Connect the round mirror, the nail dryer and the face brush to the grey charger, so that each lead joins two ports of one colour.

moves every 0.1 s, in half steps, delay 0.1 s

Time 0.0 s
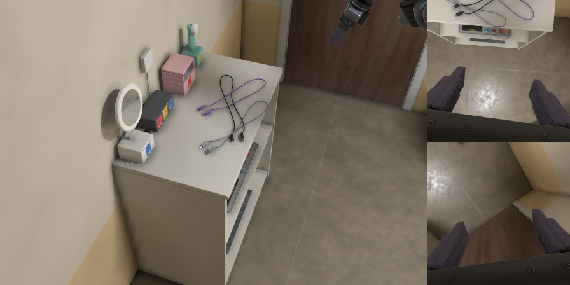C547 R614742809483599499428488568094e701672800 L599737599466593515545502589094e680689543

hold
B500502500
B501506500
B502512500
B502518500
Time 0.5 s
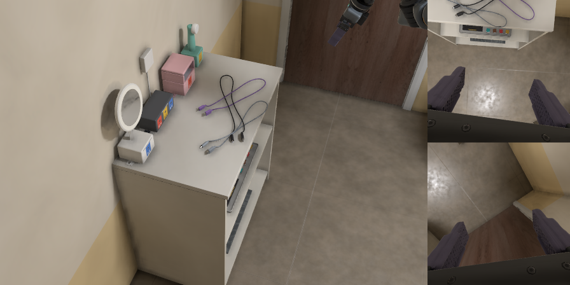C547 R613742808483599499428488569094e700672799 L599737597466593515545502589094e679689542

B502525500
B503530500
B505536500
B505541500
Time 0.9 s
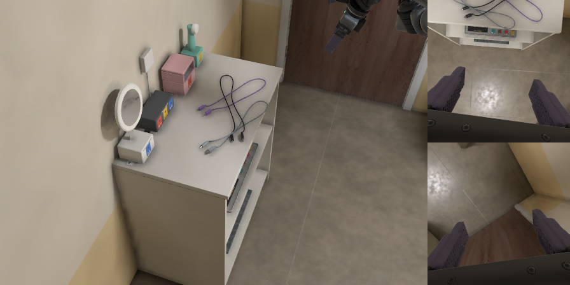C547 R608742797483599499428488569094e696672790 L593737587466593515545502589094e675689533

B505546500
B506550500
B507554500
B507558500
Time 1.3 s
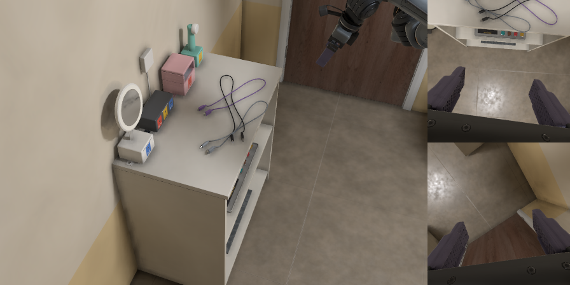C547 R598742778483599499428488569094e686672772 L584737568466593515545502589094e666689515

B507561500
B507565501
B508567501
B508569500
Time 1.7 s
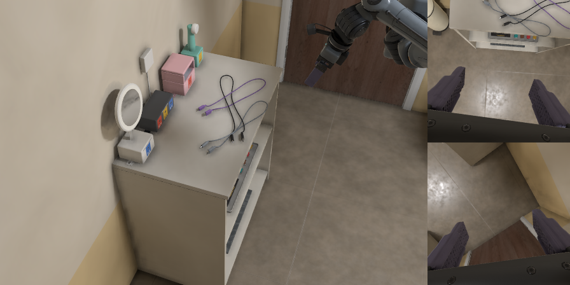C547 R585742754483599499428488568094e674672748 L571737543466593515545502589094e653689491

B508570500
B508572500
B509572500
B509572500
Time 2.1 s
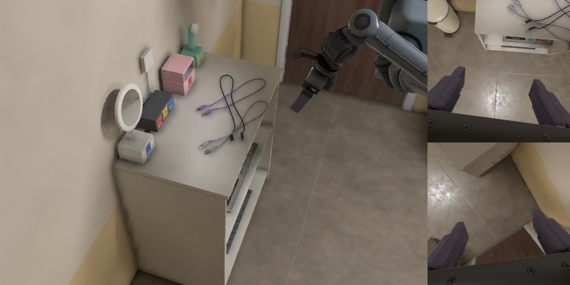C547 R571742725483599499428488568094e660672720 L557737515466593515545502589094e639689463

B509571500
B508570500
B508568500
B508566500
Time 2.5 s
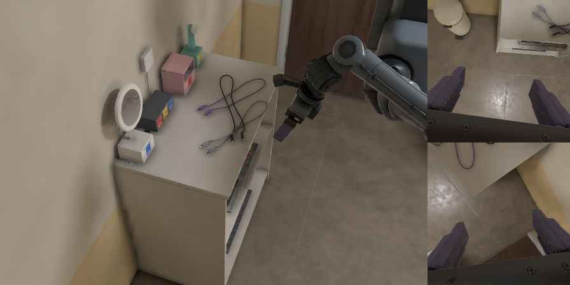C547 R556742697483599499428488568094e645672692 L542737487466593515545502589094e625689435

B507564500
B507561500
B507557500
B506553501
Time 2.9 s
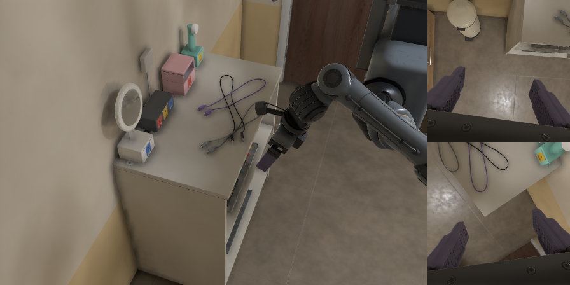C547 R544742672483599499428488568094e632672666 L530737462466593515545502589094e612689409

B506549501
B505544500
B505539500
B504534500
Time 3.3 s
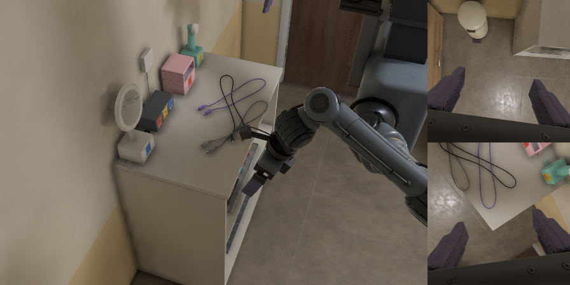C547 R534742653483599499428488568094e622672646 L520737443466593515545502589094e602689390

B503529500
B502523500
B502517500
B502511500
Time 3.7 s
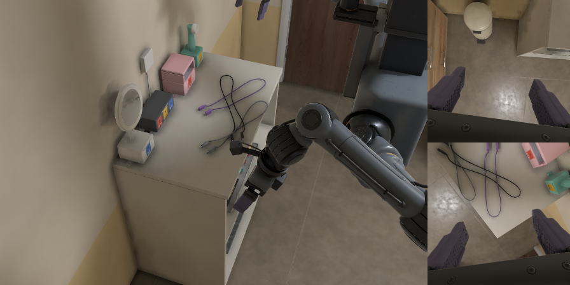C547 R529742642483599499428488568094e616672634 L515737432466593515545502590094e596689378

hold
hold
hold
hold
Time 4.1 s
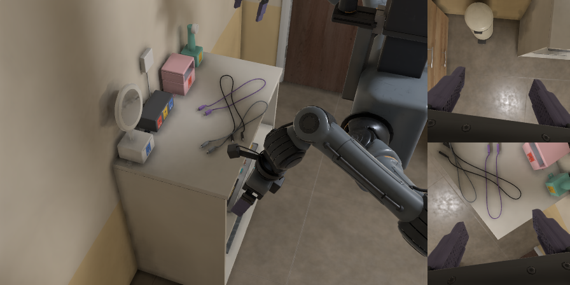C547 R528742641483599499428488568094e614672632 L514737431466593515545502590094e594689375

hold
R500502500 L500502500
R500514500e500514500 L500514500e500514500
R500530500e500530500 L500530500e500530500
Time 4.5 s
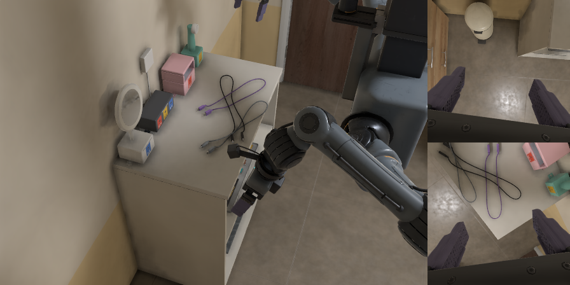C547 R528742641483599499428488568094e614672632 L514738431466593515545502590094e595689375

R500544500e500540500 L500542500e500542500
R500550500e500544503 L500550500e499546498
R500548500e500544503 L500548500e499544498
R500542500e501542502 L500542500e500542500
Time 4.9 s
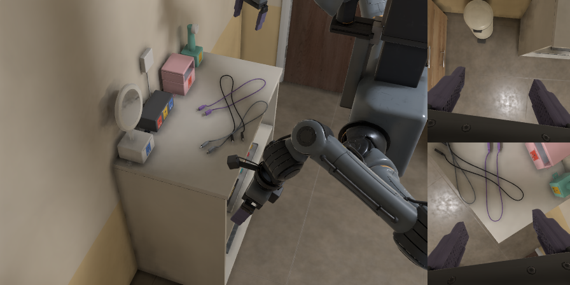C547 R528752641483599499428488568094e614680632 L514748431466593515545502589094e594697375

R500540500e500540500 L500540500e500540500
R500538500e500540500 L500538500e500540500
R500532500e500538497 L500534500e501536502
R500522500e501530494 L500522500e502528503
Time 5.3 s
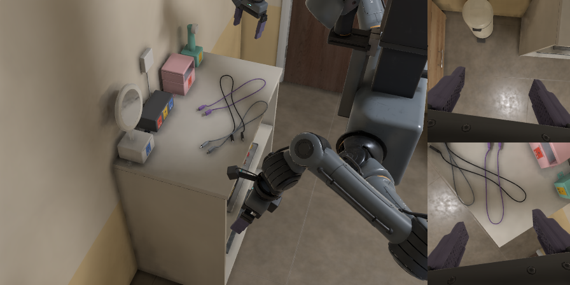C547 R528761641483599499428488568094e614689633 L514756431466593515545502589094e594706375

hold
R500500500
hold
hold
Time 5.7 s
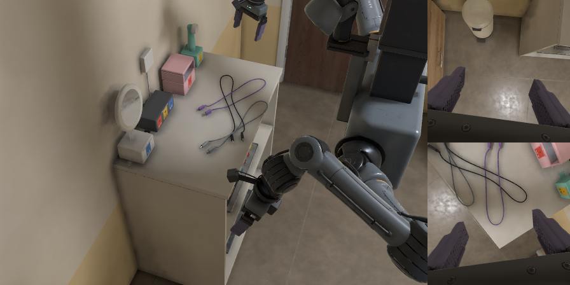C547 R528762641483599499428488568094e614693632 L514758431466593515544502590094e595710375

hold
Le495506496
Le483518490
Le472528485
R500500500500500500460 L498500501500500500460e471528487
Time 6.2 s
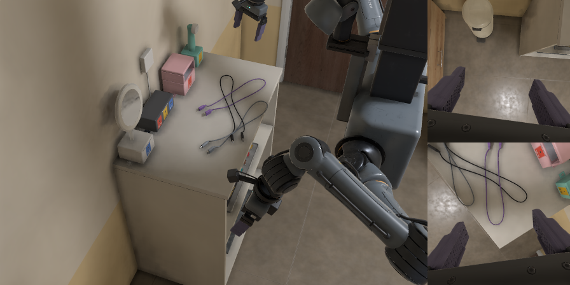C547 R528763641483599499428488568094e614693632 L514758431466593515545502590094e593712374

R510504497494508499460 L494504509503504500460e482512496
R522510497489520498460 L487512519506508501460e496498501
R531514495486528498460e528510515 L479518530508512501500e495490503
R535518494483532497460e534510513 L472522537510516500500e472510495
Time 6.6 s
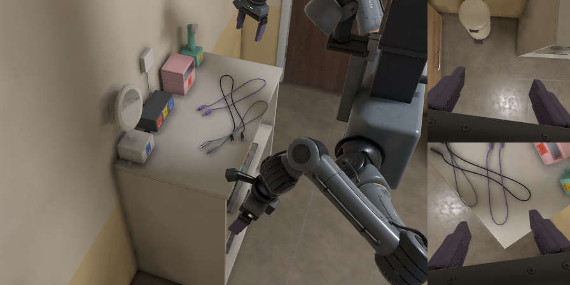C547 R530764641484599496433492574078e616694634 L512759433466593518547500588094e589715373

R537516496483532497460e538514515 L470522541511518502460e456528490
R536514499483532497469e538512512 L473520544512518503460
R534512500483534497500e537512513 L475518545512518503470
R533514501483534497500e537516513 L474520546513518501500
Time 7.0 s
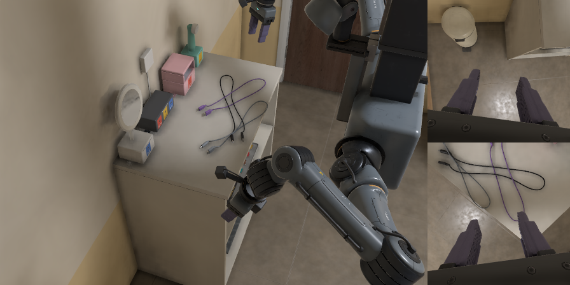C547 R538767640484598488453503588051e624696636 L506764442469590529558494581054e581719372

R531514502483534497500e537516510 L475518547513518501500
R531512502483534497500e539522514 L475518547512518503500
R530512503483534497500 L478518548512518503500
R528512505484534499500 L479518550511518502500
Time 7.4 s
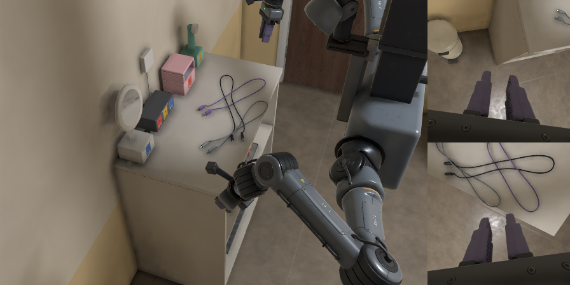C547 R545770640481596480478515596023e633700639 L501768452472587542569488571024e572724371

R525512504484532499500e539526509 L477516551511516502500
R523514505483532497500e537524508 L478516552512516503500
R521514505482534498500e534534513 L480516551512518503500
R518514504482534498500e534532510 L480514551514518502500
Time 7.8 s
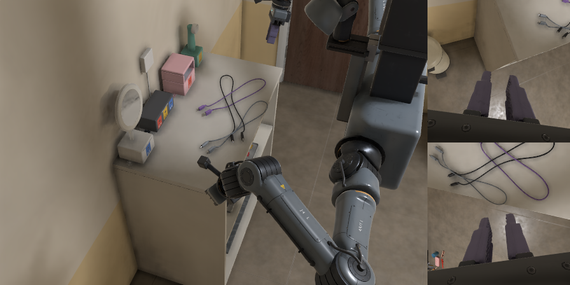C547 R551773641477594474503528596023e641707642 L496772463477582553578483560024e560732372

R515514504483532500500e533536508 L480516554513518501500
R512514503483532500500e531540510 L480516554511518502500
R511516505482532498500e527538507 L481516556512518503500
R507518503482532498500e526542509 L481516556512516503500e450556530
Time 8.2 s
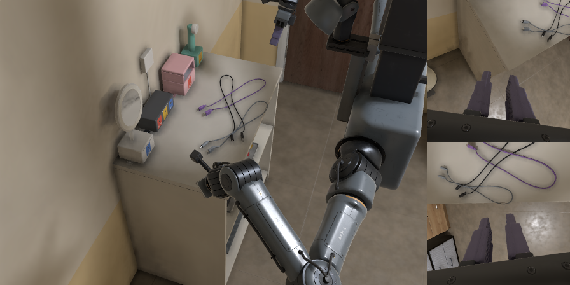C547 R554776642470590468527540587023e649716645 L492775475485576563586479546024e546748377

R504520502479532498500e523544508 L482516557512516503500e456546534
R501518502479530498500e522542507 L482516557512516503500
R497518502479530498500e521538505 L482518557512516503500
R496520501477530499500e518534502 L483518556511516502500
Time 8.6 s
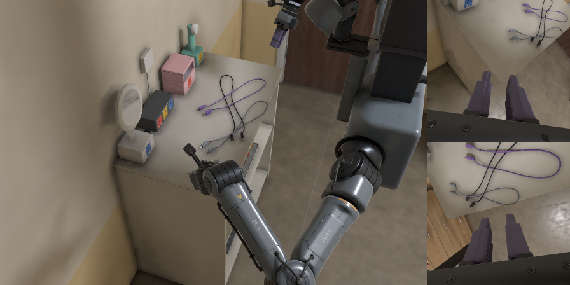C547 R555780642462585463547552571023e654725646 L488779487492569572592477533024e536759385

R489520498477530499500e514534502 L482516557512516503500
R485522496476528497500 L482518557512516503500
R482522496476528497500 L485518558512516503500
R479522495475528496500 L485518558511516505500
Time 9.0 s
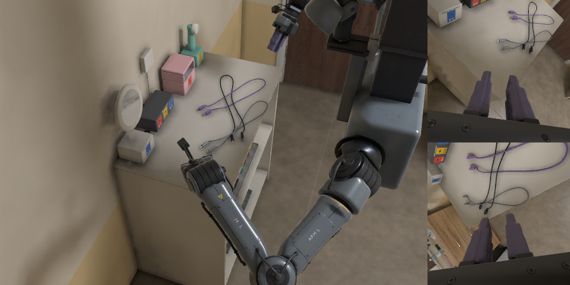C547 R553785642455578458562562549023e657732647 L484783500500562578595477519024e528767394

R475524493475528496500 L486518556511514505500
R470524492475526496500 L486518556511514502500
R465524488475526493500 L486520556511514502500
R459524487474526491500 L487520558511514505500
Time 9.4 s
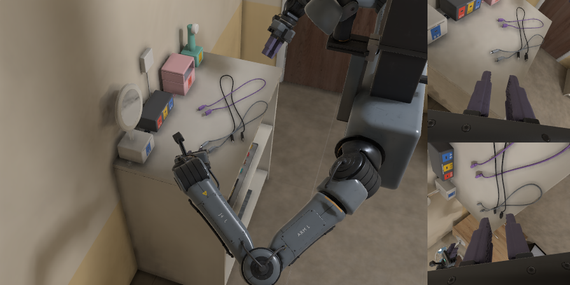C547 R548790641448571453571567522023e657736647 L481787513508556583597478505024e522773404

R456524487473524490500 L489520557511514505500
R455524485473524490500 L489520557511512505500
R448524483475524489500 L489522557511512505500e480506541
R447524481473522487500 L491522556510512503500
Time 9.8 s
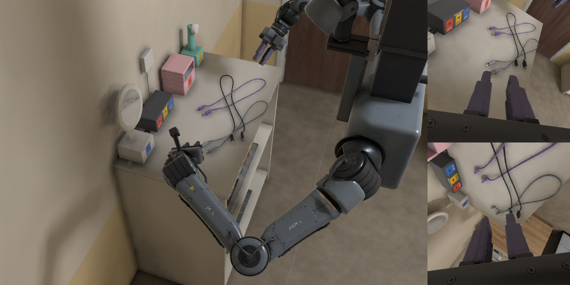C547 R538795638444565450578563494023e651746650 L478791526516549586598481493024e517778415

R444524481474522484500 L491520556511512505500
R442526480476522483500 L493520556511512505500
R442526480477522482500 L493522556511512505500
R442526480478522479500 L493520556511512505500
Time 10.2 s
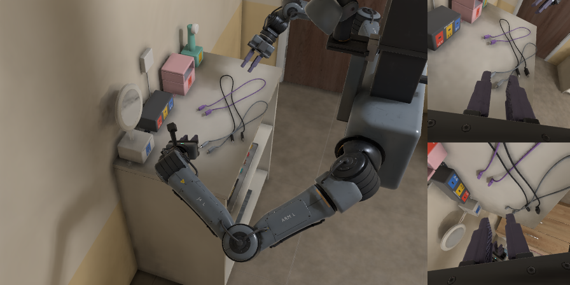C547 R526801633442562447581550469023e639761651 L476796538523543588597485482024e513779425

R441526483481522477500e434532493 L495520558511510505500
R442526487483522476500 L497520558512510503500
R445524492485524476500 L499520557512510503500
R448524496485524476500 L497520558512510506500
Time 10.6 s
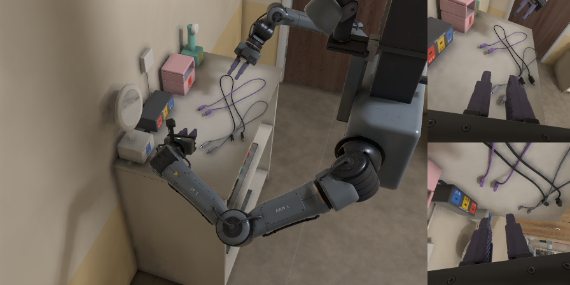C547 R513807630444563447581529449023e624769649 L475801551530536589596490472024e510780438

R450522502487526475500 L498518556512510506500
R451522508490526475500 L500516554512510506500
R460518509492524479500e451490490 L499514547511506505500
R468516510494520482500e465484493 L501510536508504504500
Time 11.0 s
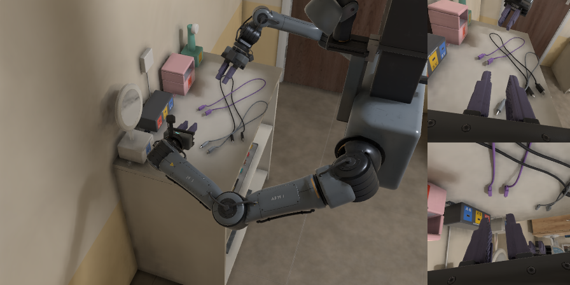C547 R501812630446568451573508432023e609772646 L475805563536529589593497464024e508778451

R481510508497512490500 L501506519
hold
L499500498500500500500
R501500502500500500500
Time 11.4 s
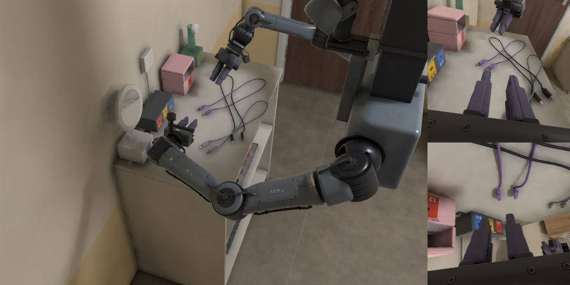C547 R497814631448571454567500425023e604770645 L475806568537526589592500462024e508777457

hold
R500498500
hold
R497508495
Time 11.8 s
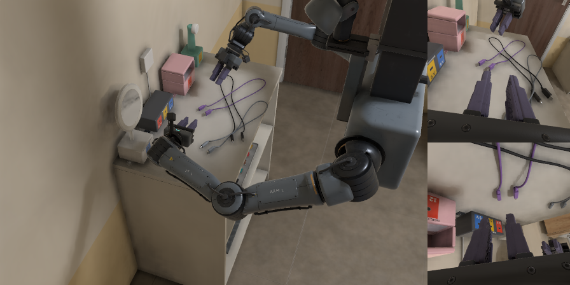C547 R497814632448571454567500425023e604770645 L475806568537526589592500462024e508777457

R483526483500502500500
R470542472500504500500
R466552466500504500500
R466554466500504500500 L500500500
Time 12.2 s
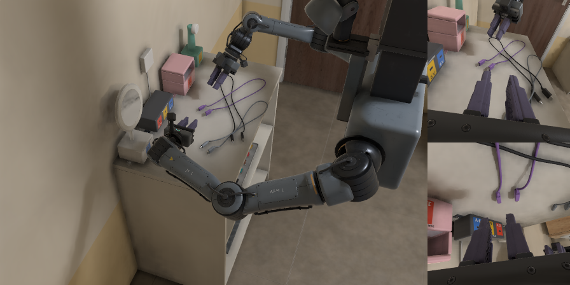C547 R493819628447571454566500424023e601773643 L475806568537526589592500462024e508777457

R469550470
R474544477500502500500
R481532484
R489524491
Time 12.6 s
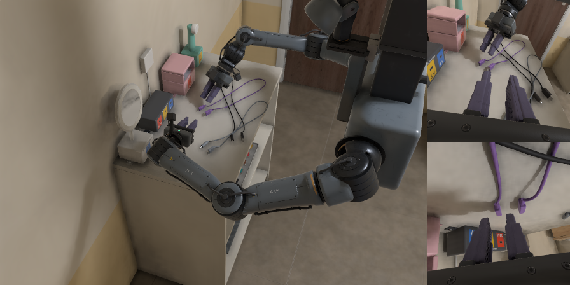C547 R487830622446571455564500423023e596778639 L475806568537526589592500462024e508777457

R493522493
R494518495
R495508496
hold
